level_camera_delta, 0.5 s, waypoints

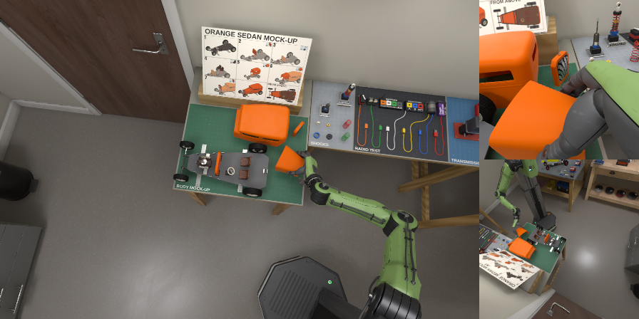R 233 1290 334, -55 78 30, 45 -2 89, 82, tips 15 -2 125, 21 96 127, 4 93 125, -13 91 122. Base. Camera 2220, 0 97 26, 100 0 0

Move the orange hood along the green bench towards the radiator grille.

R501508501499500499485t500517501i500494501m500490499r500499500 B500500500
